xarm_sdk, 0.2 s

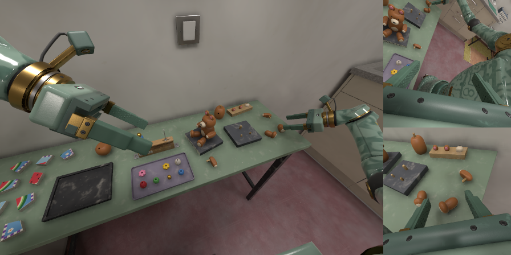R 533 -571 56, 62 53 -57, 65 -76 1, 72. L 365 28 314, -18 -77 -61, -90 -13 42, 110. Base. Head -14 45. Camera 179 -20 494, 69 -17 -71, -24 -97 0
right.set_servo_cartesian([532.7, -571.3, 56.3, 179.2, -55.3, 41.5])
right.set_gripper_position(556)
left.set_servo_cartesian([365.4, 28.3, 313.5, 145.3, -42.0, -57.1])
left.set_gripper_position(850)
base.move(0.0, 0.0, 0.0)
head.move(-13.7, 44.9)

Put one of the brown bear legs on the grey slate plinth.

right.set_servo_cartesian([535.2, -567.3, 45.7, 179.2, -55.3, 41.5])
left.set_servo_cartesian([365.4, 28.4, 313.5, 145.3, -42.0, -57.1])
